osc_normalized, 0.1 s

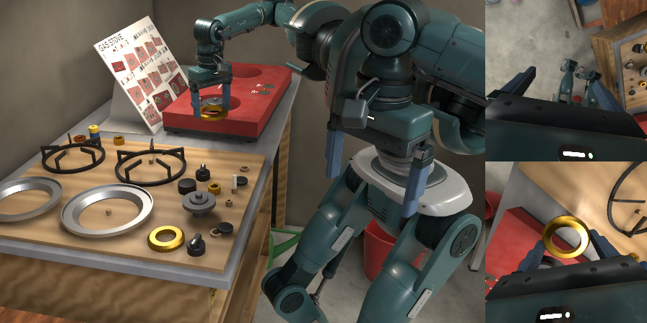R 243 -408 119, 0 1 -100, 98 20 0, 86. L 315 272 269, 0 0 -100, 22 -98 0, 110. Base. Camera 699 643 586, -41 -78 -48, -89 46 0

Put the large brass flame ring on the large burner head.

[-0.068, -0.131, 0.028, 0.000, 0.000, 0.000, -0.38, 0.000, 0.000, 0.000, 0.000, 0.000, 0.000, -1.00, 0.000, 0.000, 0.000]
